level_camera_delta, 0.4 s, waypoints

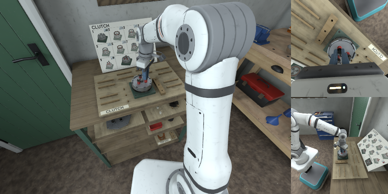R 1 455 544, 0 100 -1, -45 -1 -89, 12. Camera 569, 0 76 66, 100 0 0

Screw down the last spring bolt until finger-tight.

R500499500500529499515
